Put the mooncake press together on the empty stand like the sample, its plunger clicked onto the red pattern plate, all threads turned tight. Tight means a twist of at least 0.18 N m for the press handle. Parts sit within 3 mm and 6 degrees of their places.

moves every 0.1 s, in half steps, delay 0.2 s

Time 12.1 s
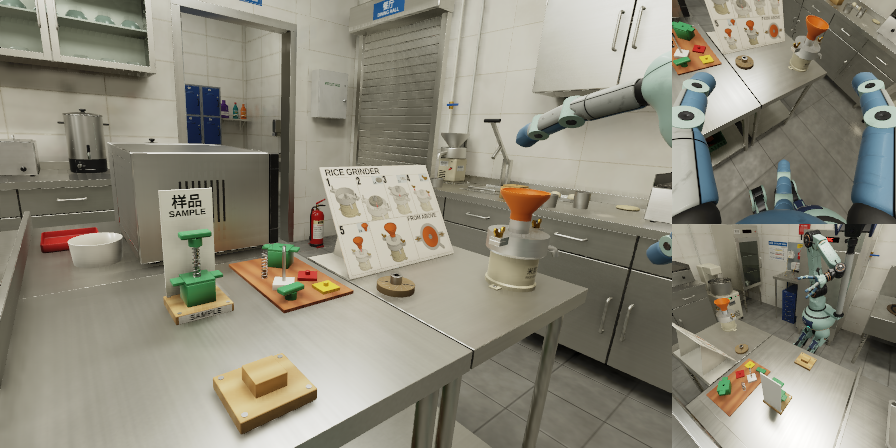C514 R561500328517544588594521471142t500418647i571541647m429541647e629435286

hold
B505502502
B516507508
B530513515
B542518521
B548521523
B546521523
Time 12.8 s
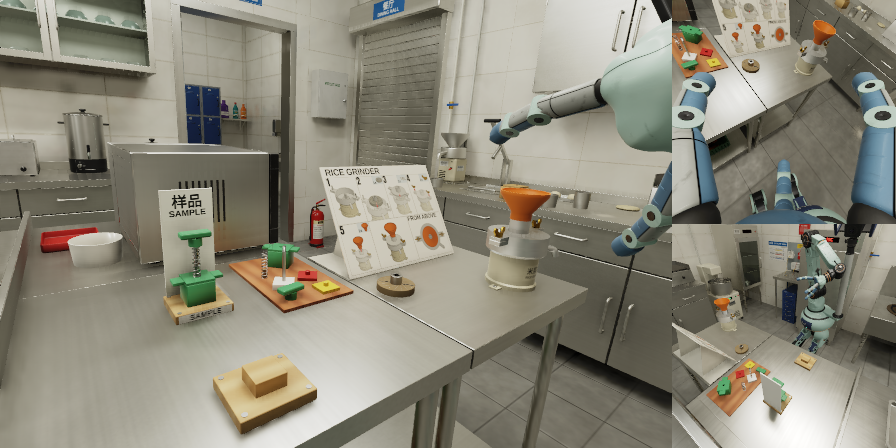C514 R555499333514544589594521474142t500418647i571541647m429541647e624435292

B539517520
B527511514
B512505506
hold
B499500500
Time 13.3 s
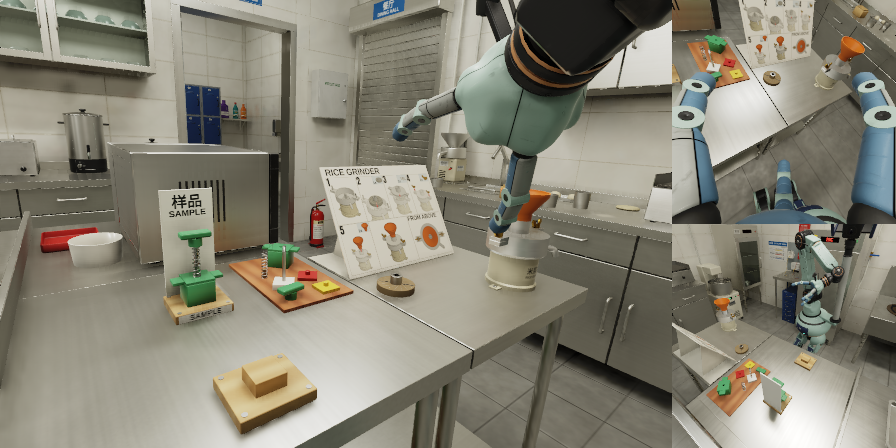C514 R536500349508544589596520481142t500418647i571541647m429541647e608435313

B501500501
B503501501
B504502502
B505502502
B506502503
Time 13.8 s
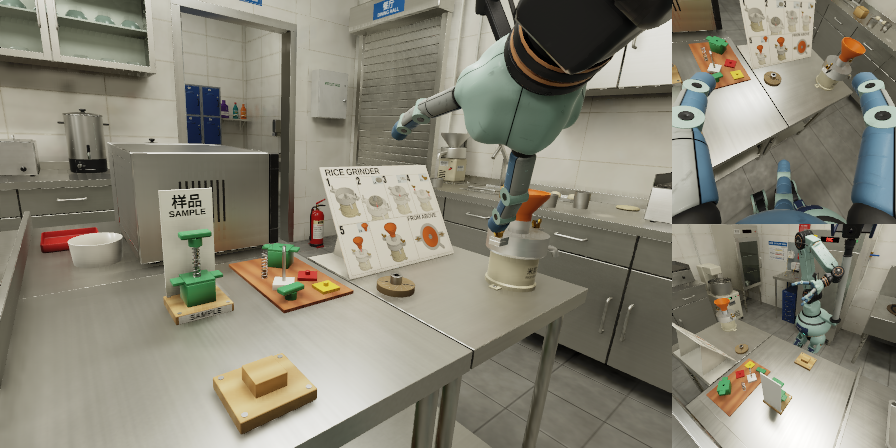C514 R536500349508544589596521481142t500418647i571541647m429541647e607435314

B506503503
B507503503
B508503503
B508503504
B508504505
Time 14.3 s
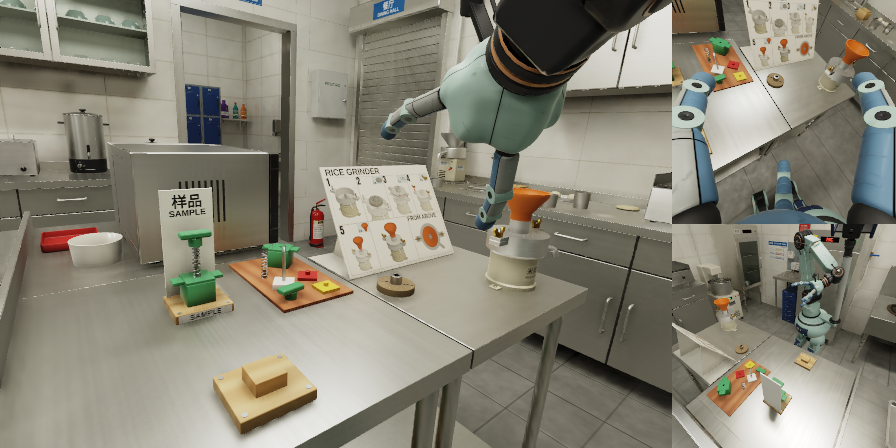C514 R533500350507544590596521482142t500418647i571541647m429541647e605435316

B509504505
B509504504
B509504504
B510504505
B510504505
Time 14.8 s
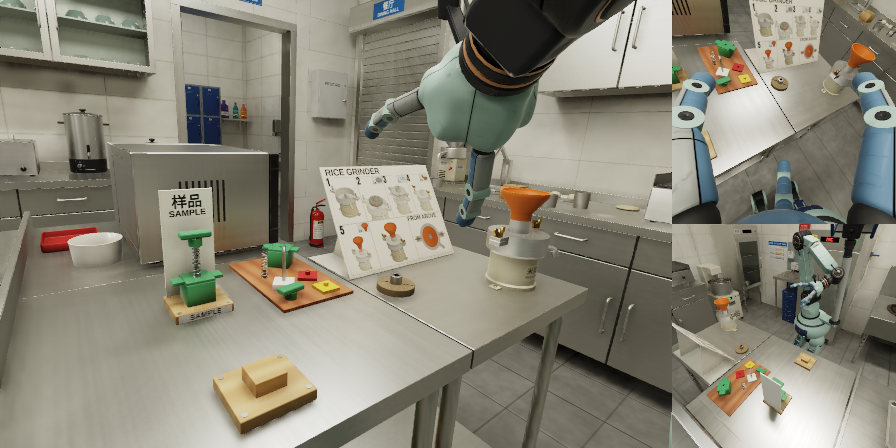C514 R529500353506544590597521484142t500418647i571541647m429541647e601435320

B510504505
B510504505
B510504505
B509504505
B509504505
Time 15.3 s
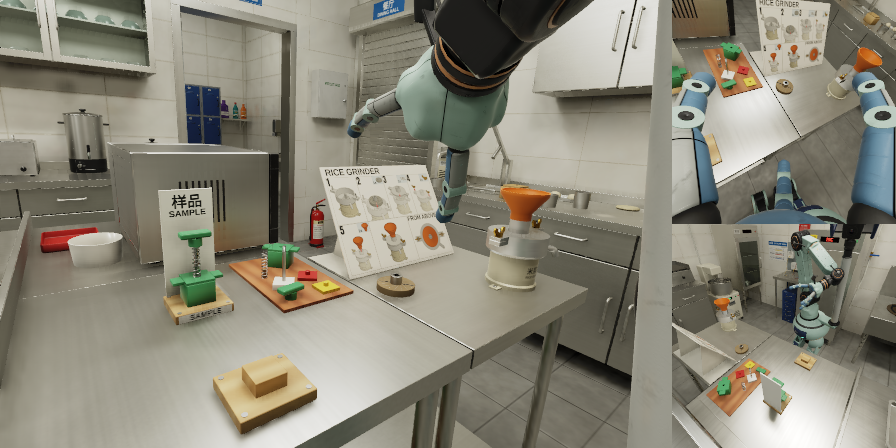C514 R524500357504544590597521486142t500418647i571541647m429541647e597435325

B509504504
B509504504
B509504504
B508503504
B507503504
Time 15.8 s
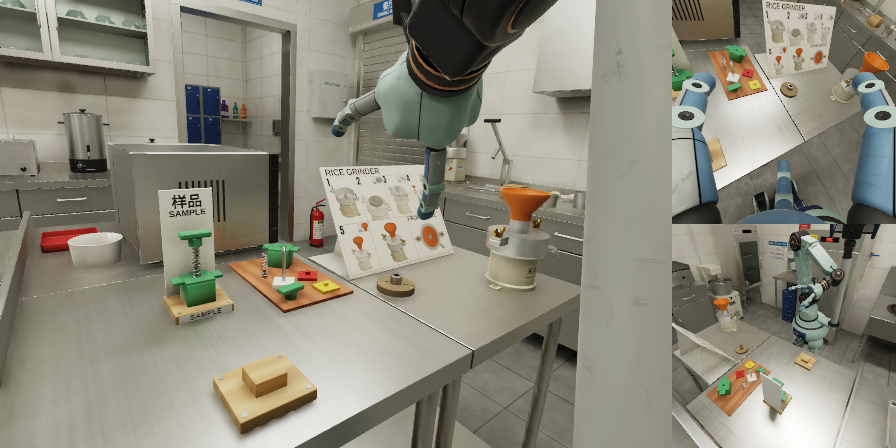C514 R519500359502544590597521487142t500418647i571541647m429541647e593435329

B507503503
B506503503
B505502503
B504502502
B504501502
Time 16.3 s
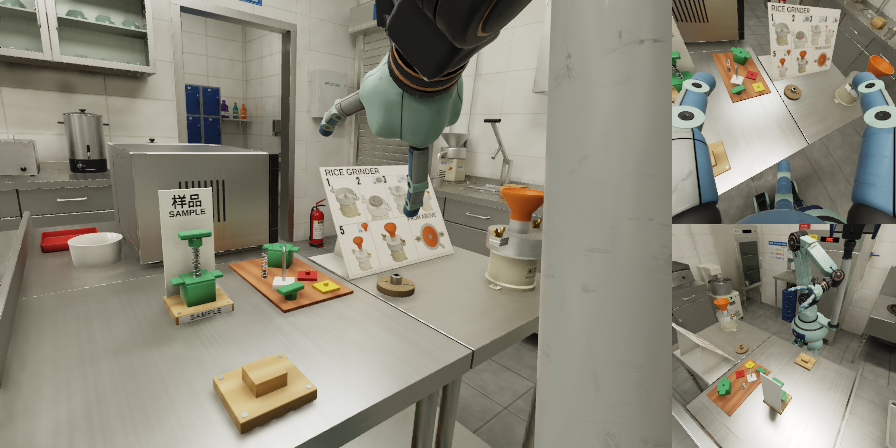C514 R516500362501544590597521489142t500418647i571541647m429541647e590435332

B503501501
B502501501
hold
hold
hold
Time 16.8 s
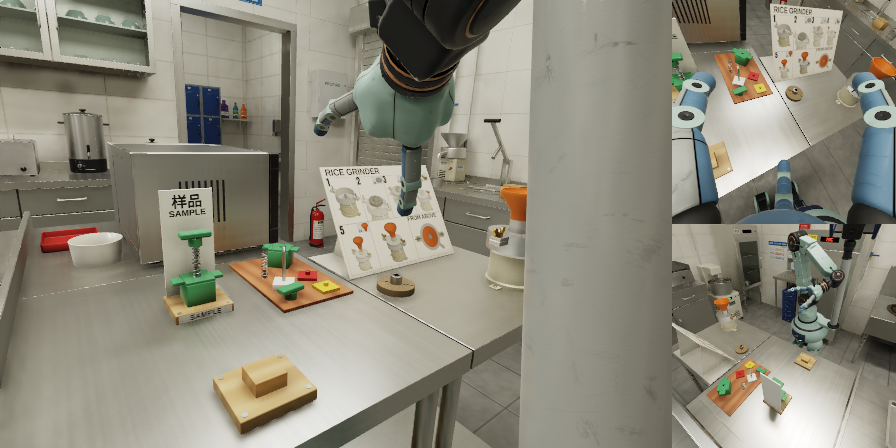C514 R514500363501544590597521489142t500418647i571541647m429541647e588435334

hold
hold
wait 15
R497502500503508497500t500509500i492495500m508495500
R493504501504516493500t500512500i490494500m510494500
R487506502507524487500t500511500i491495500m509495500
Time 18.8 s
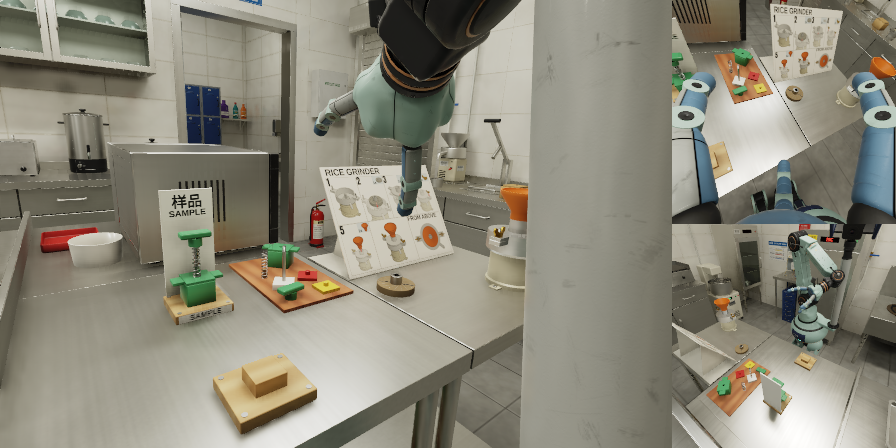C514 R514500362501544590597521489142t500418647i571541647m429541647e588435334

R484508502508530486500t500508499i491495499m509495499
R484508502511532486500t500506500i491495500m509495500
R484508504513532484500t500505500i491495500m509495500
R486508503510528487500t500506500i490494500m510494500
R486508503506524494500t500507500i490494500m510494500
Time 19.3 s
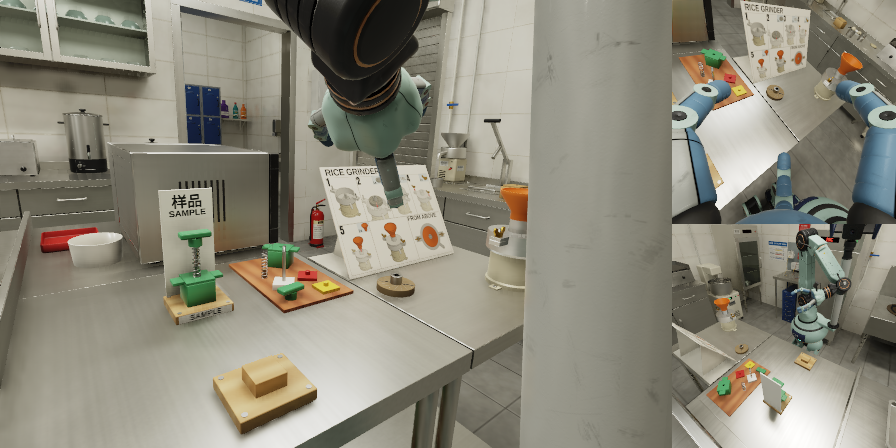C514 R512501363526536590594512468114t500434647i556532647m444532647e567431328

R490506504497514511500t500508500i490494500m510494500
R493504504488502527500t500508500i490494500m510494500
R497502503483498534500t500508500i490494500m510494500
R496502501483498534500t500508500i489494500m511494500
R492504503485498536500t500508500i489494500m511494500
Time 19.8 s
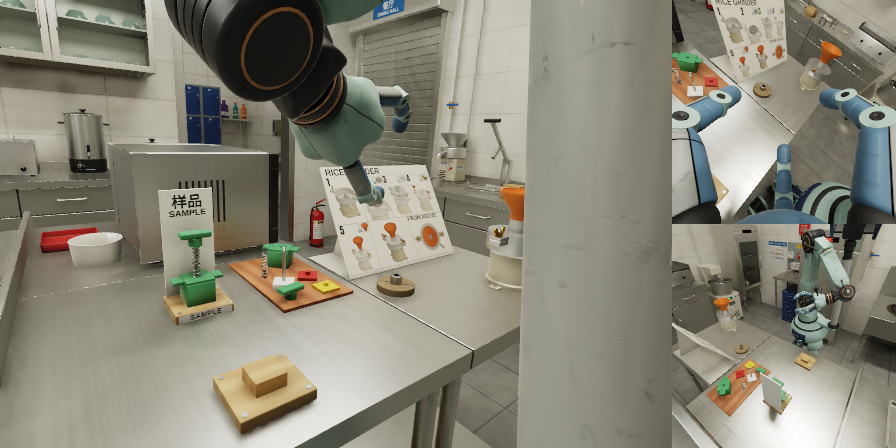C514 R509503364540538584587515452085t500444647i541524647m459524647e557432326

R492504503485498536500t500511500i489494500m511494500
R496502504485496536500t500512500i489494500m511494500
R496504504485498536500t500512500i490494500m510494500
R489510506488510530500t500512500i495497500m505497500
R477514509488522524500t500513500i496498500m504498500
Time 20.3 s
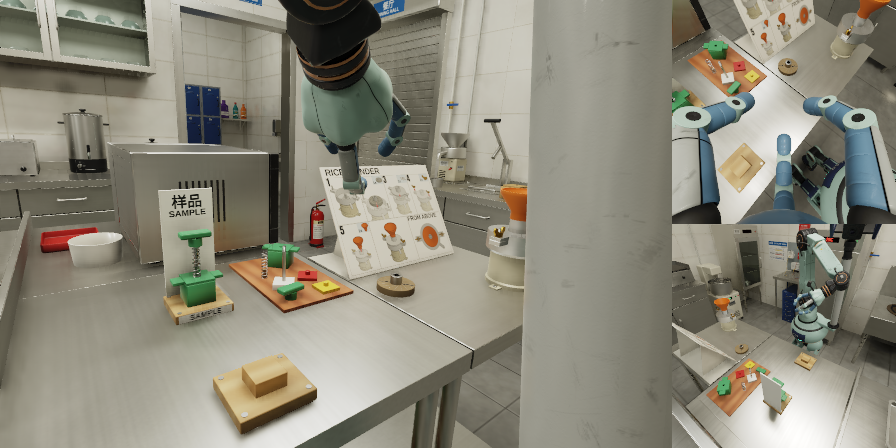C514 R507505364522560577579535450051t500459647i526515647m474515647e573432328

R470516513487528521500t500504500i497499499m503498499
R472516514489530520500t500506498i490494496m510494496
R476518516490532518500t500505500i500499500m500500499
R475518517492530520500t500506498i495497498m505497498
R472518520490530521500t500510496i491495495m509495495
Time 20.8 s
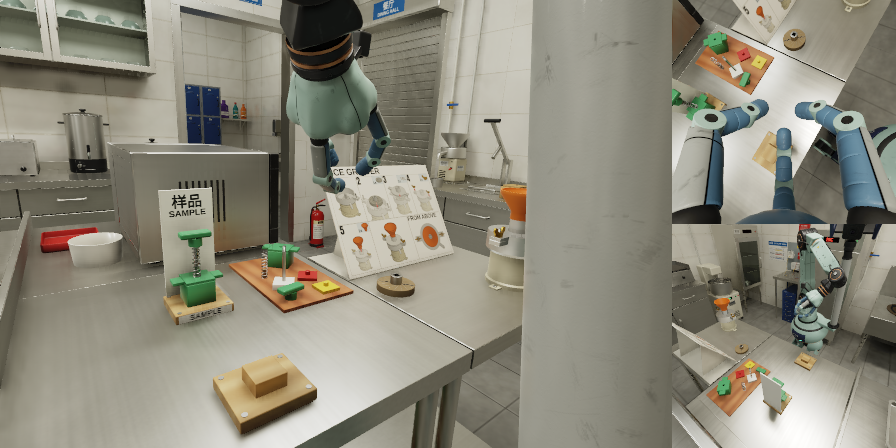C514 R501509367520573565558545432028t500473646i517510646m483510646e571431327

R473520521490530521500t500500501i503502501m497502502
R475520523492530523500
R473520524492530523500
R473520524493530521500m496502501
R473522527495530523500
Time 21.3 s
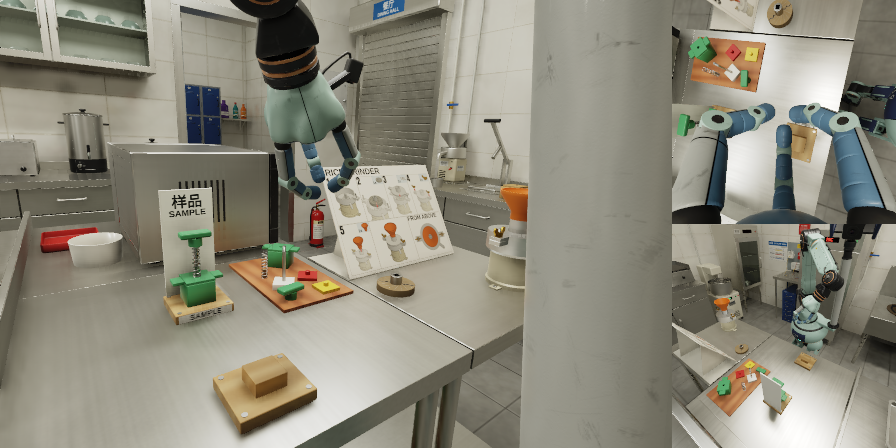C514 R494514372522583552527546415021t500479646i515509645m485509646e562432327

R473522530493530524500
R475522531493530524500
R476520533495530523500
R478522534495530523500
R478522537495530523500
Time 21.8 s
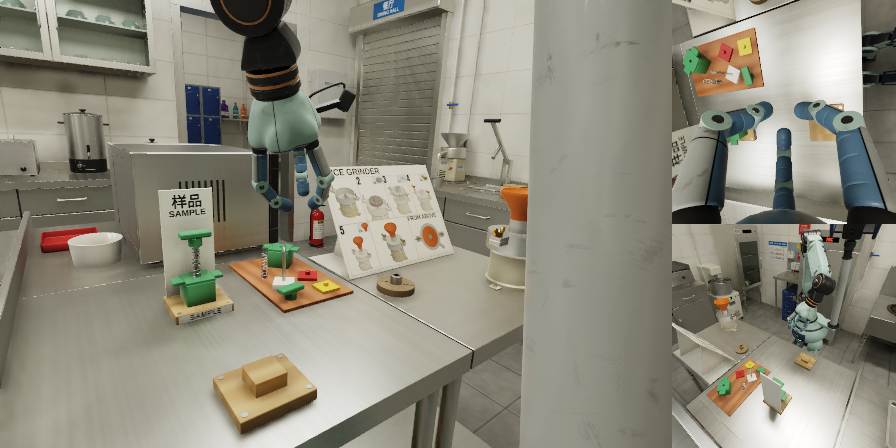C514 R487521379517590540492541409027t500478647i518511646m481511647e555433330

R479524538496532521500
R478524540496532521500
R479524541495532520500
R481522545496532518500
R482524547496532518500
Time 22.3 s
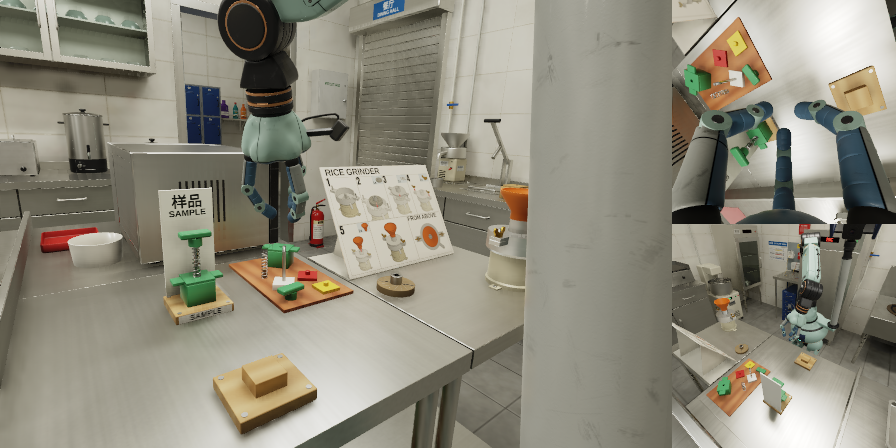C514 R480527389509595531458532415028t500478647i518511646m481511647e548435334

R484526548496534518500
R486524551496534516500
R488524552494534514500
R489524554494534514500
R491524555496536513500
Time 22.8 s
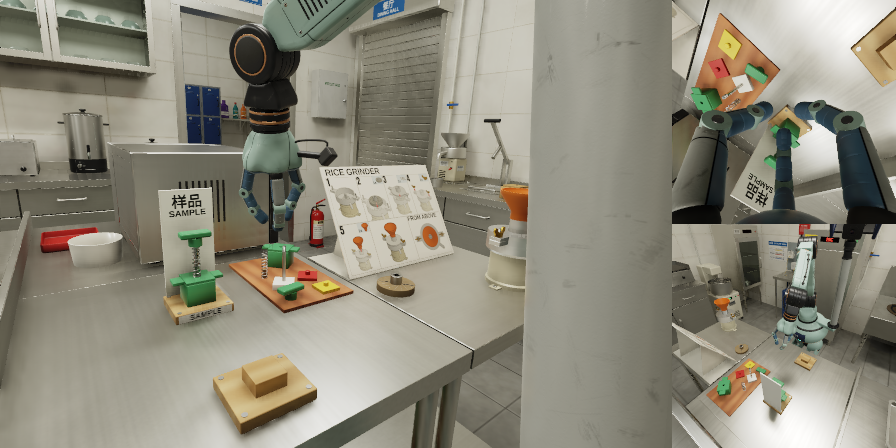C514 R475534402502597524429518432028t500478647i518511646m481511647e541439342

R492524557494536511500
R495524559492536509500
R496524561492536506500
R499524561492536506500
R501524562492536506500
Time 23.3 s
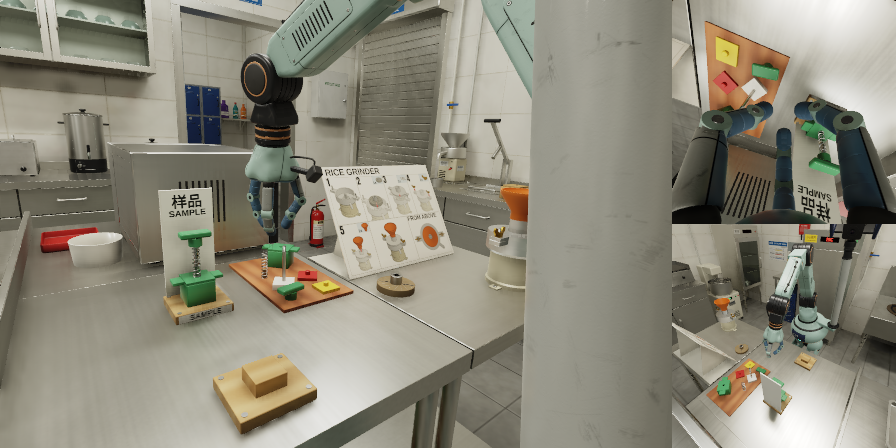C514 R473541417499599517409506459028t500478647i518511646m481511647e535446352

R505524564490536504500
R505522564489536503500
R508520561487534502500
R509520556489530500500
R510516544492524500500
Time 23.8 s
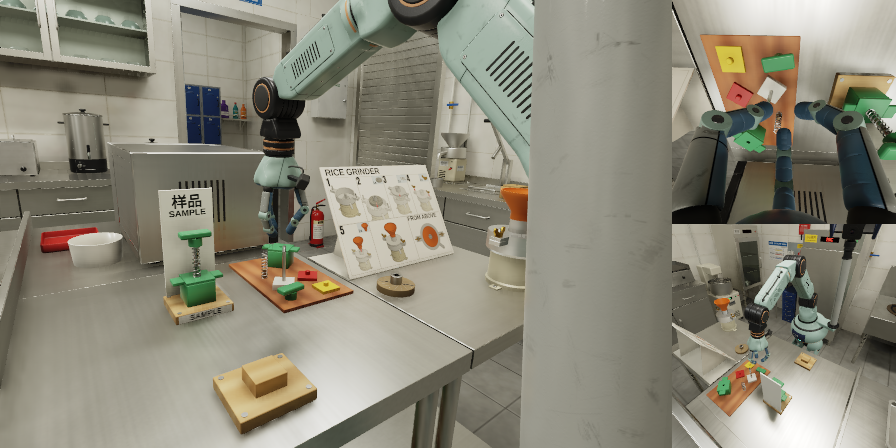C514 R473547433500600508400500492028t500478647i518511646m481511647e528458366

R506510528494516503500
R503504514499508501500
R501500504500502500500
R500500500
hold
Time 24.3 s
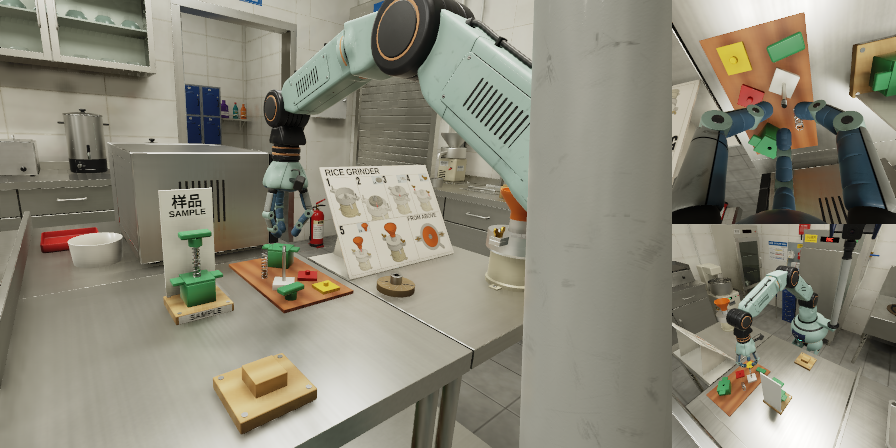C514 R475551443500600500401500511028t500478647i518511646m481511647e526467375

R499504501
R494522503
R493546504
R494568503
R497578503
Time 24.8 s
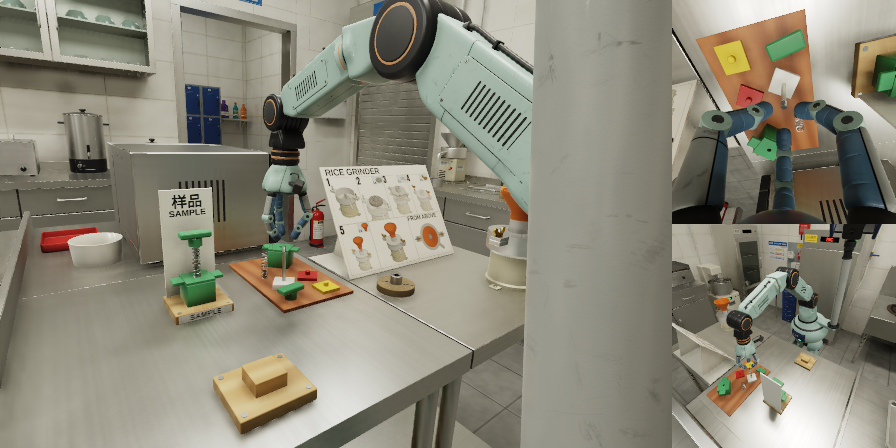C514 R474554444500600500401500511028t500478647i518511646m481511647e526468376

R500580500
R500572500
R500556500
R500542500
R501522501
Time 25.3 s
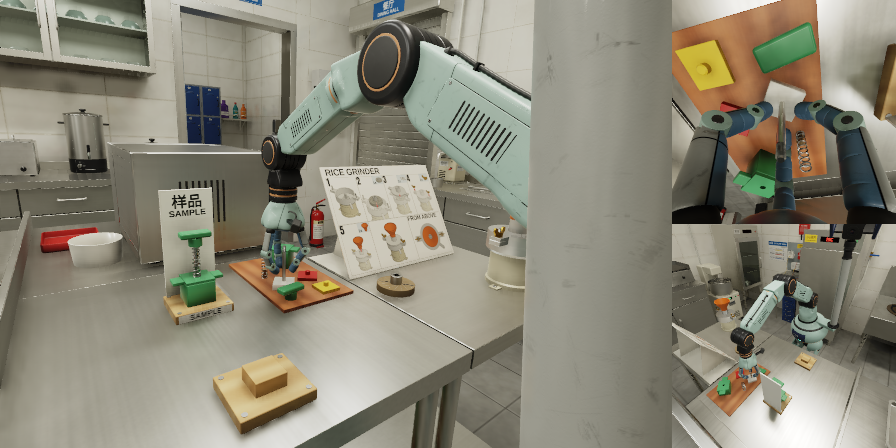C514 R474574444500600500401500511028t500478647i518511646m481511647e523476380

hold
R500502500t500505500i496498500m504498500
Rt500505500
Rt500505500i496498500m504498500
Rt500506500i496497500m505497500
